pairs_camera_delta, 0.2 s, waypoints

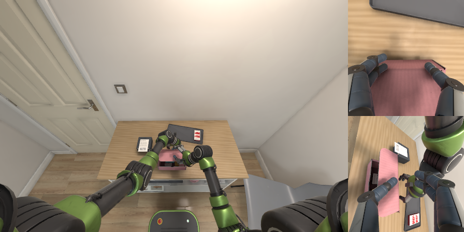R 7 244 821, -65 -7 76, 0 -100 -9, 36, tips 0 -27 146, 12 26 147, -12 25 147. L 7 262 1035, -1 53 85, 99 11 -5, 80, tips 0 49 145, 12 -48 147, -12 -47 147. Base. Camera 1032, 0 -67 -75

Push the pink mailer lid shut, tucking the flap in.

R: position x=+0 y=+0 z=+0 rotation rx=+0.1 ry=-0.1 rz=+0.0 grip=+1 thumb thumb_x=+0 thumb_y=+0 thumb_z=+0 index index_x=+0 index_y=-1 index_z=+0 middle middle_x=+0 middle_y=+0 middle_z=+0 | L: position x=+0 y=+0 z=+0 rotation rx=-0.1 ry=-0.2 rz=-0.1 grip=+1 thumb thumb_x=+0 thumb_y=+0 thumb_z=+0 index index_x=+0 index_y=+0 index_z=+0 middle middle_x=+0 middle_y=+1 middle_z=+0 | base forward=+0 left=-1 turn_left=+0.0
